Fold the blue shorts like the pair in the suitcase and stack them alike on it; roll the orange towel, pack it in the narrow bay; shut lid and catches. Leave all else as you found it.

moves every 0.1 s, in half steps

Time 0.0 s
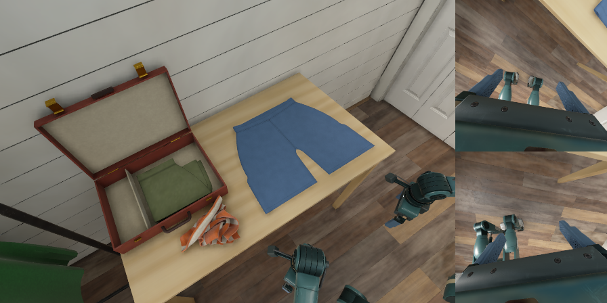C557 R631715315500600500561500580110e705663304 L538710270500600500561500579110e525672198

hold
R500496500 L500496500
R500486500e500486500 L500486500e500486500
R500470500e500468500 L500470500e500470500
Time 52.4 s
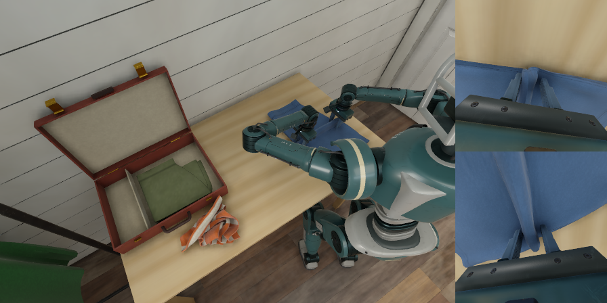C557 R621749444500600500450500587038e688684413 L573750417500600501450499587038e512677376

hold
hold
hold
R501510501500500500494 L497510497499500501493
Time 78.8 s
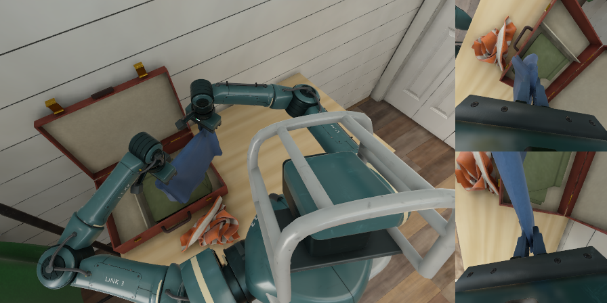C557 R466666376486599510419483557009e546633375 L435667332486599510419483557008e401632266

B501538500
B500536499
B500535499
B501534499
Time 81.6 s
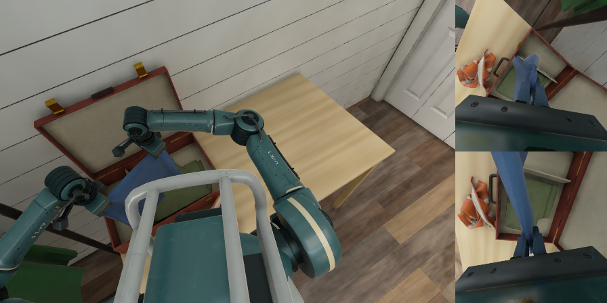C557 R426666356486599510420483557009e505633354 L394667311486599510420483557008e360632246

hold
hold
hold
hold
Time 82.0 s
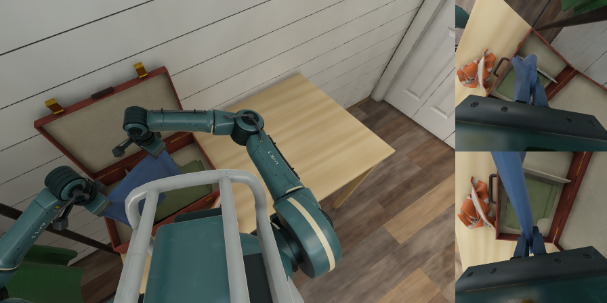C557 R426666356486599510420483557009e505633354 L394667311486599510420483557008e360632247

hold
hold
hold
hold
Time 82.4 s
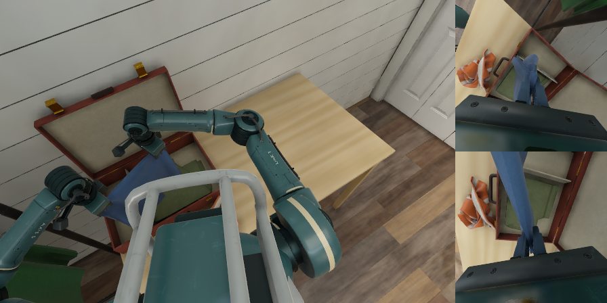C557 R426666356486599510420483557009e505633354 L394667311486599510420483557008e360632247

hold
hold
hold
hold
hold
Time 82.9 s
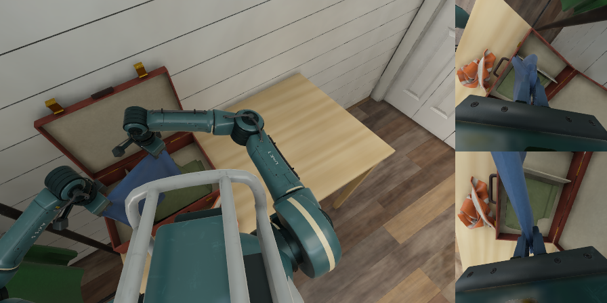C557 R426666356486599510420483557009e505633354 L394667311486599510420483557008e360632247

hold
hold
hold
R505500526504506504500 L495500538504504504500
R509498552508510509500 L487500576508510509500
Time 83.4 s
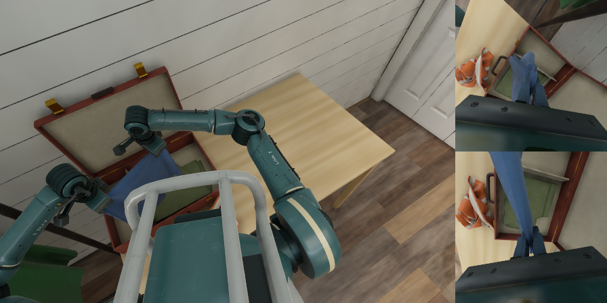C557 R426666359485598513422480559009e506633355 L393667316485598512421481559008e361632248

R513500565510512510500 L486500595510514510500
R514500564511512509500 L486498592511514509500
R510498560511514509500 L484498585511512509500
R510498557511514509500 L484498582511512509500
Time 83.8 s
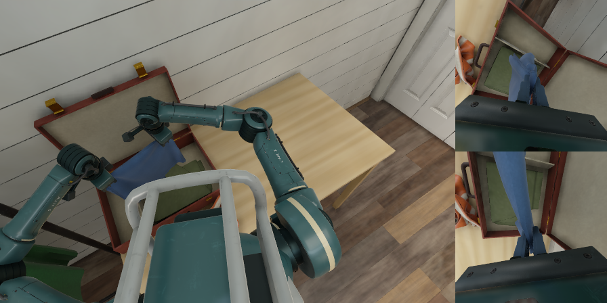C557 R429666372480596521429471564009e511634357 L390667335480596520429472564008e364632260

R509498555511514509500 L486498580510514510500
R509498555511512509500 L487498579513514510500
R508498551510512510500 L489498575513514510500
R508500548510514510500 L487500568513514510500
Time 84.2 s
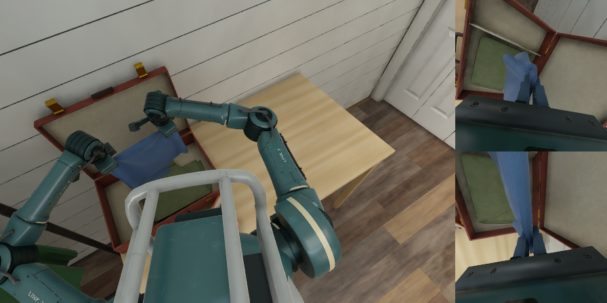C557 R430666383476592530438462568009e515635358 L388667351477593530438462569008e368632268

R505500545511514509500 L488500565513512510500
R502500545511514509500 L488498562511512509500
R501500541511512509500 L488498556510514510500
R501500538510512510500 L488498551511514512500
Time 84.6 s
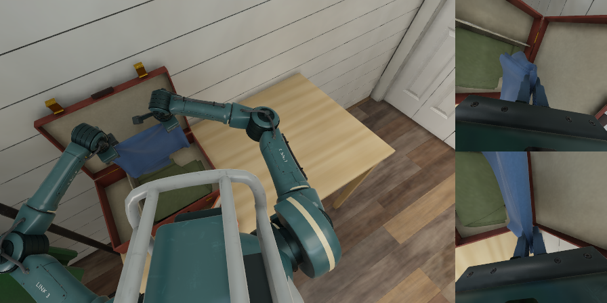C557 R431667393474588539447453570009e517636359 L385667364474589539447454571008e372633274

R498500535510514510500e504500501 L488500548513514510500
R497500534511514509500e503496500 L486500544511512509500
R492498530511512509500 L487500535511512509500
R492500527511512509500 L488500531510512510500
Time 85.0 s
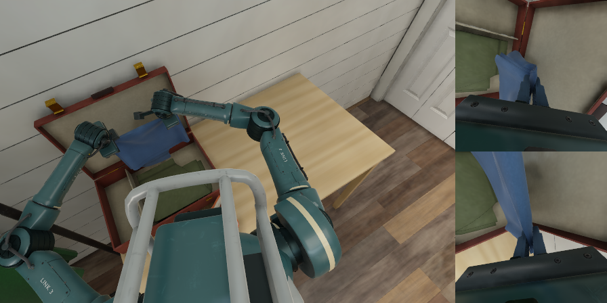C557 R430667400473583548457445571009e517636359 L383667373472583548457445571008e373634277

R491504522 L487502527507508507500
R491508520 L487506524
R490512518 L487512521
R491516517 L488516520
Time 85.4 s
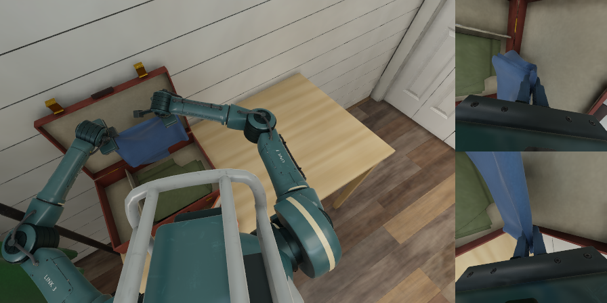C557 R428669404473582550459443571009e515637358 L380669378472582550460443571008e375635279

R491522517 L490520518
R491524517 L491524517
R493528515 L491528514
R493528513 L493530513
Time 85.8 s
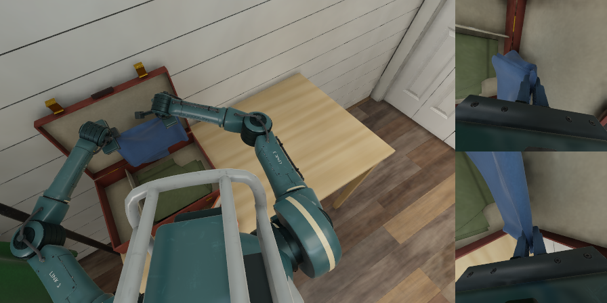C557 R426675407473582550459443571009e512639358 L378674381472582550460443571008e376637281

R494530511 L494530508
R496528510 L496528507
R498518507 L497518503
hold
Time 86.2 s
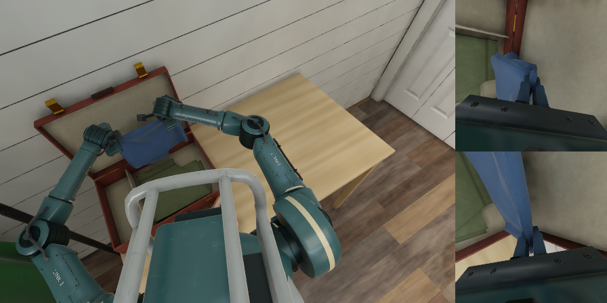C557 R425679409472582550459443571009e511642357 L377679383472582550460443571008e377640282

R500500500
hold
hold
hold
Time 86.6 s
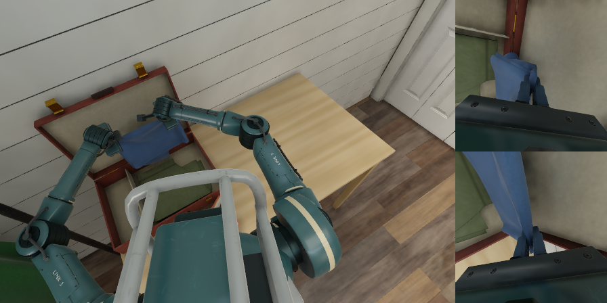C557 R425680409472582550459443571009e510642357 L377679383472582550460442571008e377640282

hold
hold
hold
hold
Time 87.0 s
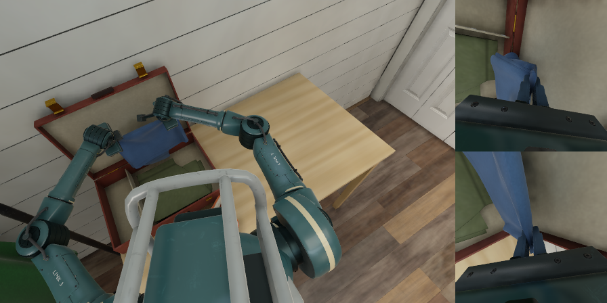C557 R425679409472582550459443571009e510642357 L377679383472582550460442571008e377640282

hold
hold
hold
hold
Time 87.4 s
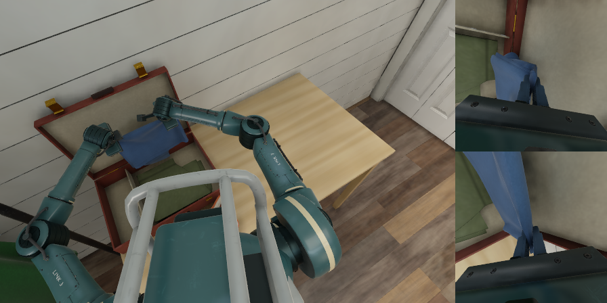C557 R425679409472582550459443571009e510642357 L377679383472582550460442571008e377640282

hold
hold
R504506493 L504508493
R509514483 L507516485
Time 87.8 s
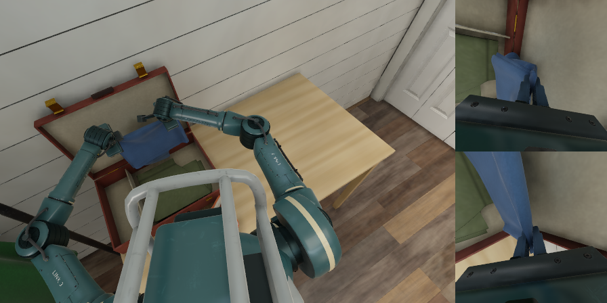C557 R425680408472582550460443571009e511643357 L378680382472582550460443571008e377640281

R510520479 L509520480500500500500
R509520480 L509518480
R509520480 L510520479
R512520480 L510520479
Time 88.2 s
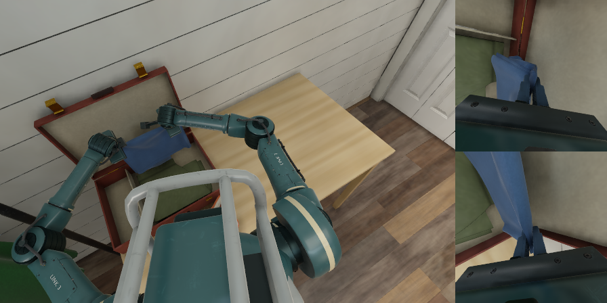C557 R427685404472582550460443571009e515645358 L380685377472582550460443571008e374642278

R512520478 L510522479
R513522479 L512522478
R513522479e518504505 L512522478
R512522478499500501500 L512522478e492504489
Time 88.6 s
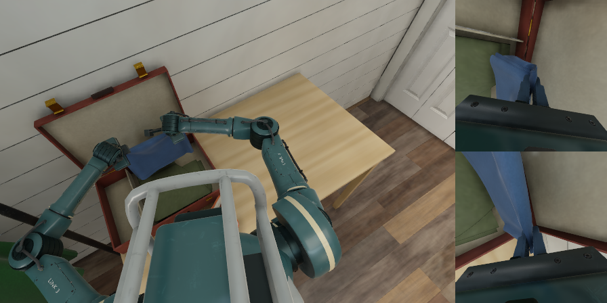C557 R430690399473582550459443571009e518647359 L382689373472582550460443571008e372644275

R513522476 L512524478499500499500e492500489
R513524476 L512524478e493506490
R513526476499500499500 L513524476
R513522476 L513522476
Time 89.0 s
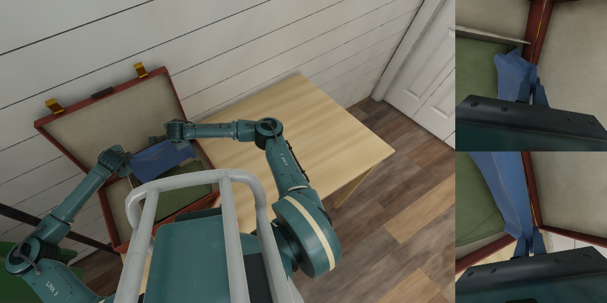C557 R433695394472582549459443572009e522649360 L385695368473582550459443572008e370646272

R515524475499500499500 L513526473497500500500
R515524475 L515526475
R515526475 L515526475
R513526473 L515528475
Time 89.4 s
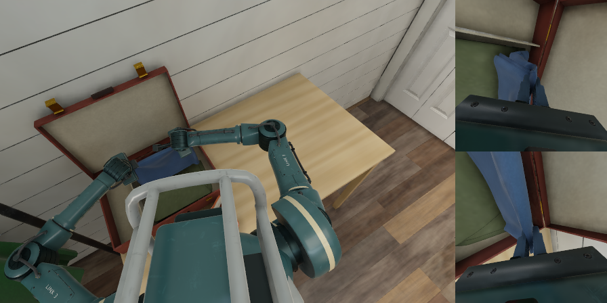C557 R436700389473583549459444572009e525652360 L388700362473583549459444572008e369648270

R513528473499500499500 L513528473499500499500
R516528473 L513526473
R516528473497500500500 L516528473
R516526473 L515528475
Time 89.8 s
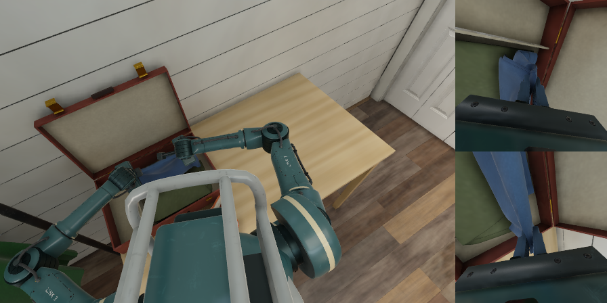C557 R439706383473584548459445573009e528655360 L391706357473584548459445573008e367651267

R509518483 L509518483
R503506494
hold
hold
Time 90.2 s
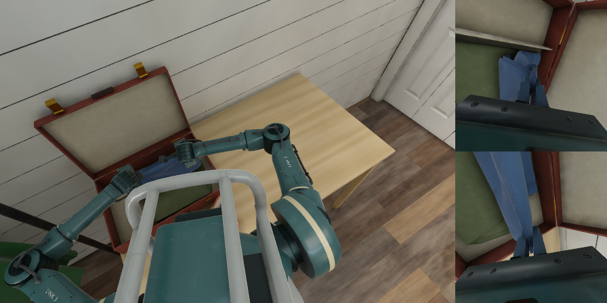C557 R439708382473584548459445573009e529657360 L392708355473584548459445573008e367652266

hold
hold
hold
R507512487 L507512487
R515524475 L515524475
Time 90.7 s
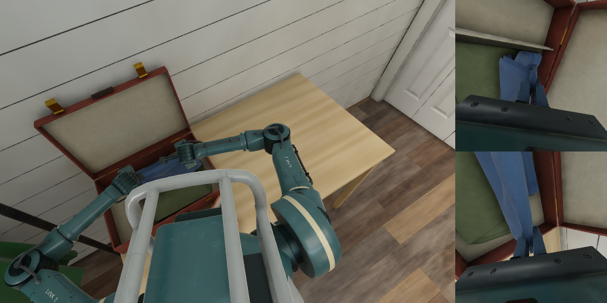C557 R440709380473584548459446573009e529657360 L393709354474584548459445573008e367652265

R518530469 L518532469
R516528471 L516530471
R517530472 L515530472
R516530473 L515528472
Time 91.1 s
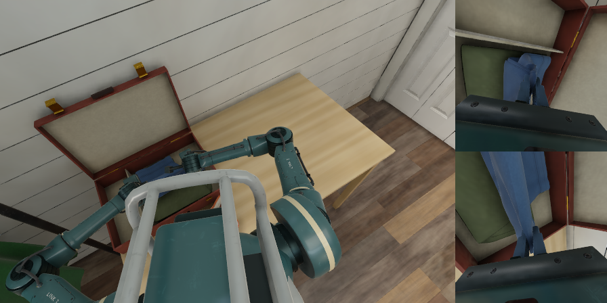C557 R444716374473584548459445573009e532661359 L396716348474584548459445573008e366655263

R515528475e507508499 L516528473
R513528473 L515528475
R513524476 L513528476
R513526476 L512526478
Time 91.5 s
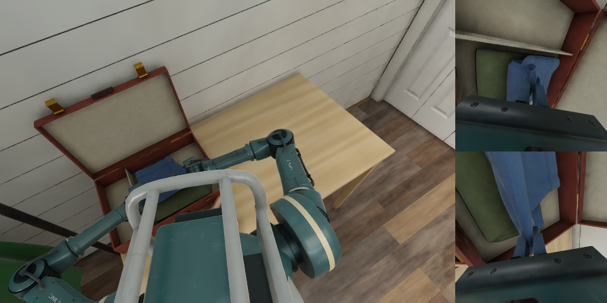C557 R447721369473584548459445573009e533663359 L399721342474584548459445573008e366659261

R513524479499500499500 L512524478497500500500
R513524479 L512524480
R512524480497500500500 L512524480
R512524480 L512524480499502499500
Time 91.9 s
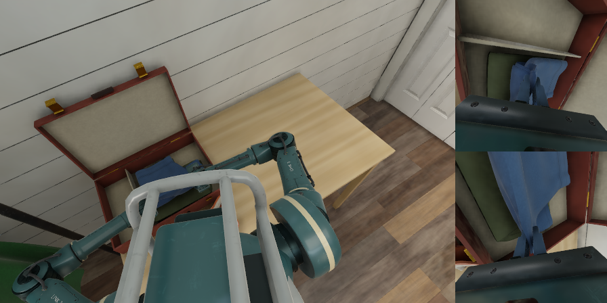C557 R449726365474585547458447574009e535666358 L402727338474584547459446573008e366662260

R512524480499500499500 L510524479e501506496
R512522480499500499500 L510522482497500500500
R510522482 L510522482
R510522482497502500500 L510522482499500499500
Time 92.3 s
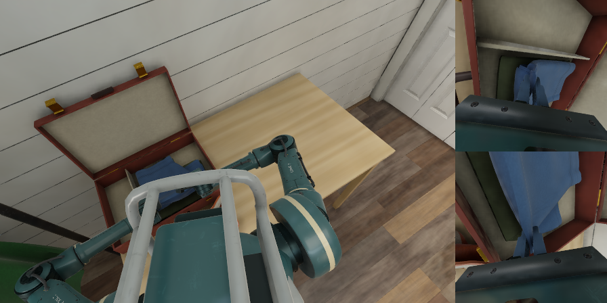C557 R452731361475585546458448574009e536669357 L404731334474585546459448574008e366663259

R509520483 L509522483499500499500
R509520483497500497500 L507520485496500499500
R509520486 L509520486
R507518487497500500500 L507518487
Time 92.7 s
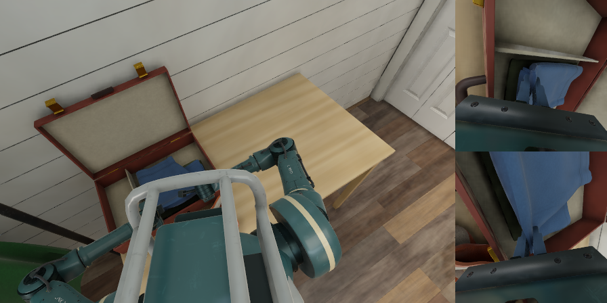C557 R453736358476586544458450575009e536671356 L406736331475586544458450575008e367665258

R504512493 L504512493
R501504496
L500500500
hold
R500500500
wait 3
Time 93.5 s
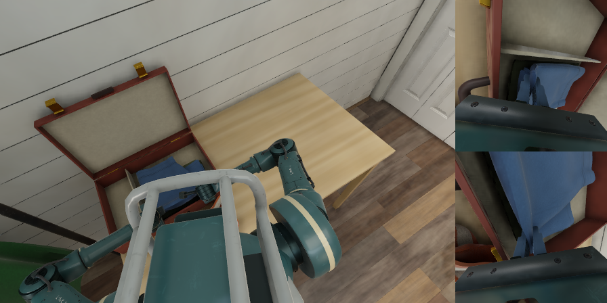C557 R454737357476587544458450576009e536672356 L406736330475586544458450575008e367666258

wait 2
R500500500500500500510
R499500501 L499500501499500499506
R499498501500500500505 L499500501499500499513
R497496503 L499498501500500500500
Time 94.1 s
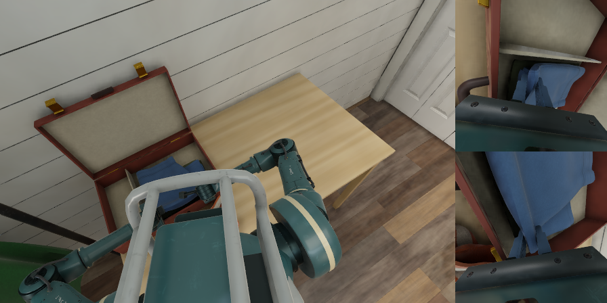C557 R454737357476587544458450576020e536672356 L406736331476587544458450576021e367666258

R499496501500500500510 L499498501500500500509
R499496501 L499496501
R500494500500500500503 L500494500500500500503
R501490499 L501488499
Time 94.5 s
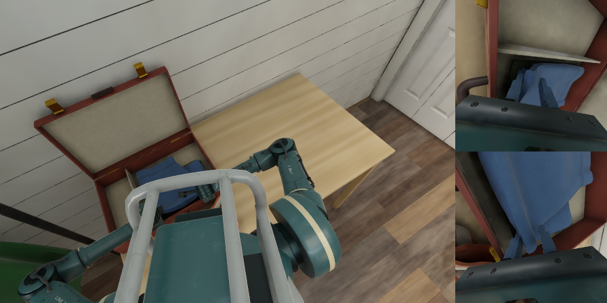C557 R453736357476587544458450576032e536672356 L406736331476587544458450576032e367666258

R503484497501500499503 L501482499500500500503
R504474496 L501474496
R503466494500500500500 L504468493
R504462493 L506462492
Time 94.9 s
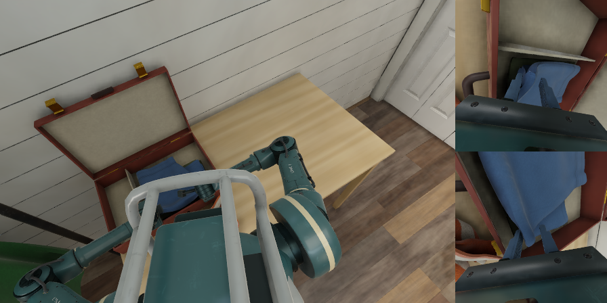C557 R454730356476586544458450575035e537670357 L406731330476587544457450576035e366664257

R506460492500500500505 L507460490500500500505
R506460489e503478509 L506460489
R506464489499500499500e500478508 L506464489
R510470487492504497500 L509468486493504498500
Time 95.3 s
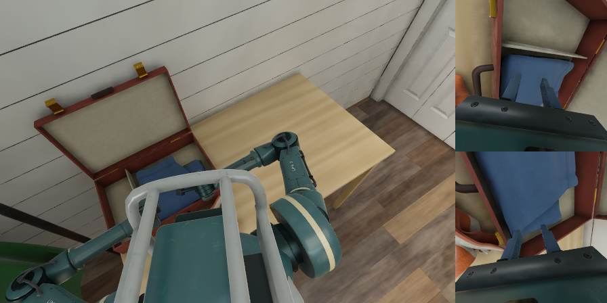C557 R455722354476587544457450576040e537666358 L408722327476587544457450576040e365660256

R510474487487508496505 L510472485487508496505
R513476488485510493500 L509476483483508494500e493474498
R513476485483508494500 L510476482482508493500e494470503
R517474486483508494500 L512476480482508493500
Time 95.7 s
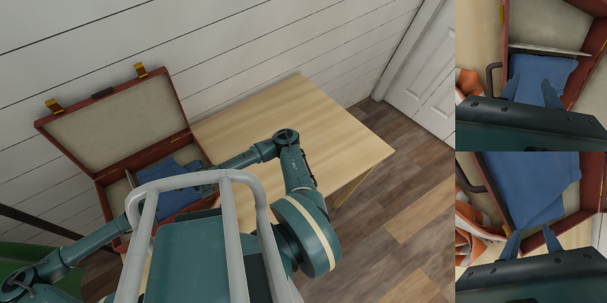C557 R458717351482592535460460583045e538663359 L410717324482592535460460583045e363655256

R520476486483508494505 L513476479483508494505
R523478486483510491500 L512476478485510493500
R524478485483510491500 L512478478485510493500
R526478486483510494500 L513478476483508494500
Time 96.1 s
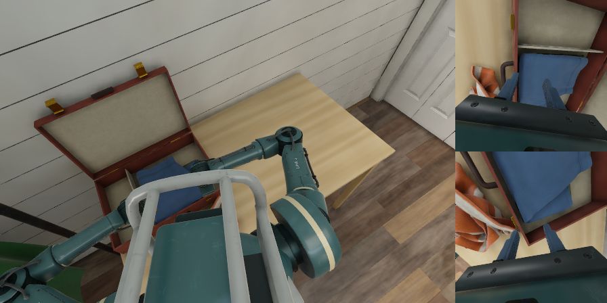C557 R463712348489596525464473589050e539661360 L412712319488596525465472589050e363651256

R529478486483510494505 L515478475483508494505
R530480485483508494500 L515480472482510493500
R530480485483508494500 L515480472482510493500
R531482484483510494500 L515480472483508494500
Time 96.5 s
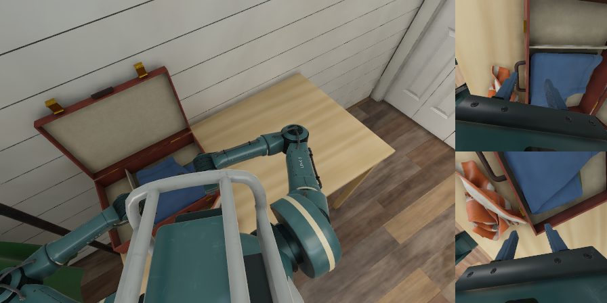C557 R469707345494599513469485594055e543659360 L415707313494599513470486594055e363649256

R534482484483510491505 L516480471483508494505
R537482484483508491500 L516482468483508494500
R533482485483508494500 L515484469485508493500
R521490490 L509490480490506496500
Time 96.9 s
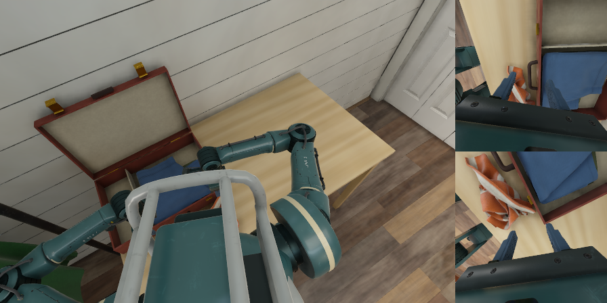C557 R476703341499600501475498597060e548658359 L418703307499600502475498597060e362647256

hold
hold
hold
hold
R497510497500490500497 L511514495500494500497
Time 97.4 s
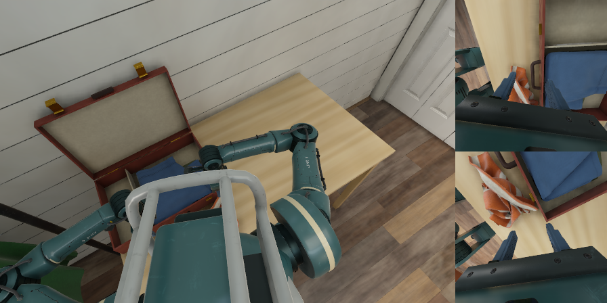C557 R477703341500600500476500597060e549658359 L419703306500600500476500597060e362647256

R496518496500480500496 L521530488500488500496
R496522493500474500500 L524536485500484500500
R496522493500474500500 L523534483500484500500
R494522494500474500500 L524534485500486500500
